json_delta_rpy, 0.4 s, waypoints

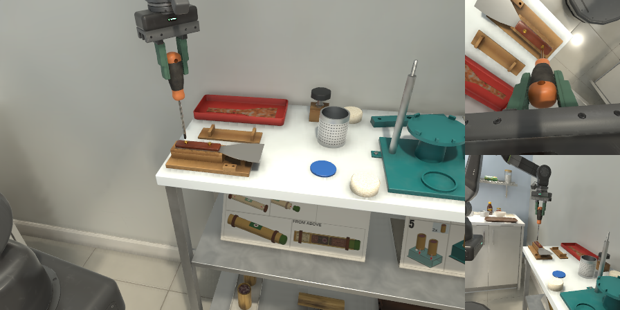R 523 -55 225, 0 0 -100, -83 56 0, 31. Base. Camera -61 -446 492, 74 34 -58, 39 -92 -5

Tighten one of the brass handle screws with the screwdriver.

{"arm": {"position": {"x": -1.9, "y": 0.4, "z": -0.7}, "rotation": {"roll": 0.0, "pitch": 0.0, "yaw": 54.0}, "grip": 0.19}, "base": {"forward": -0.2, "left": 0.0, "turn_left": 0.0}}
